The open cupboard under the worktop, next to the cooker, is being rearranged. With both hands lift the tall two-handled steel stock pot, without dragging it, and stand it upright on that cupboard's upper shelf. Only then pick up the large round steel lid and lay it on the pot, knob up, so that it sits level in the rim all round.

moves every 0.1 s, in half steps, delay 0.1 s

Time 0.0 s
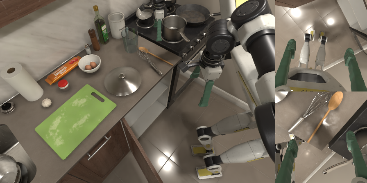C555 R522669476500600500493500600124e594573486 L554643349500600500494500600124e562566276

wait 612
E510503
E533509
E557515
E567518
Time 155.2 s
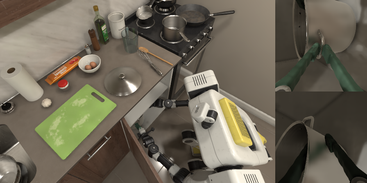C555 R476868470414542529550557565020e619823441 L478865410459546579520589458007e559816292

hold
hold
hold
hold
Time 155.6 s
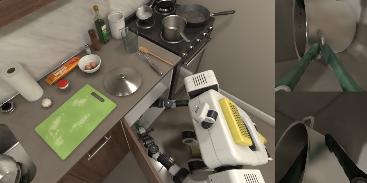C555 R476868470414542529550557565020e619823441 L478865410459546579520589458007e559816292

hold
hold
hold
hold
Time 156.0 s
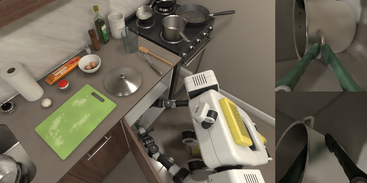C555 R476868470414542529550557565020e619823441 L478865410459546579520589458007e559816292

hold
hold
hold
hold
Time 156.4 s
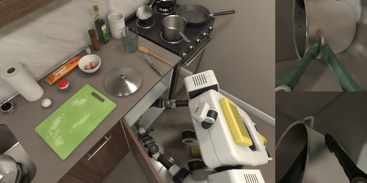C555 R476868470414542529550557565020e619823441 L478865410459546579520589458007e559816292

hold
hold
hold
hold
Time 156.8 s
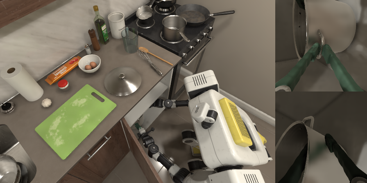C555 R476868470414542529550557565020e619823441 L478865410459546579519589458007e559816292

hold
hold
hold
hold
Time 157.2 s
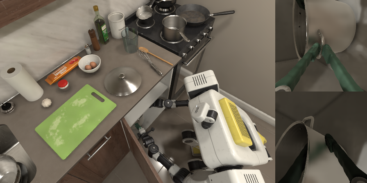C555 R476868470414542529550557565020e619823441 L478865410459546579519589458007e559816292

hold
hold
hold
hold
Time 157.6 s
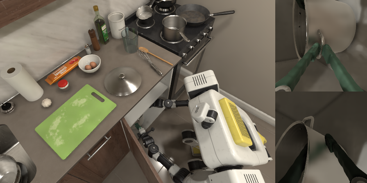C555 R476868470414542529550557565020e619823441 L478865410459546579519589458007e559816292

hold
hold
hold
hold
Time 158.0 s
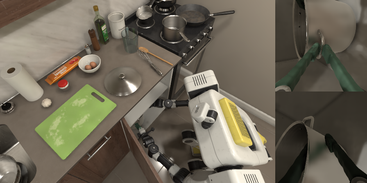C555 R476868470414542529550557565020e619823441 L478865410459546579519589458007e559816292

hold
hold
hold
hold
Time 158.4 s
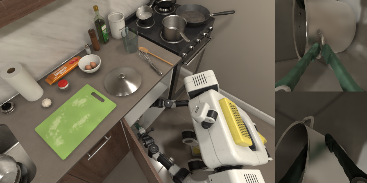C555 R476868470414542529550557565020e619823441 L478865410459546579519589458007e559816292

hold
hold
hold
hold
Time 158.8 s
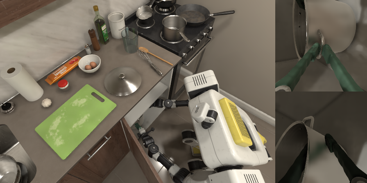C555 R476868470414542529550557565020e619823441 L478865410459546579519589458007e559816292

hold
hold
hold
hold
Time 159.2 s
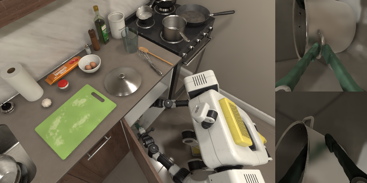C555 R476868470414542529550557565020e619823441 L478865410459546579519589458007e559816292

hold
R501490497 L497492495
R503478496 L496480493
R502468492492498507500 L500470488
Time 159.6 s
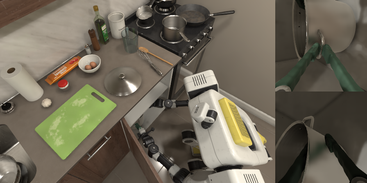C555 R476868470415543529551557565020e619823441 L478864410459547578520588457007e559817292

R503462480494496510500 L506472478503496496500
R511470455494494515500 L523484451503492496500
R522478425494490515500e538492478 L537494424503490496500
R527478414495488512500e543490478 L545494413503488498500
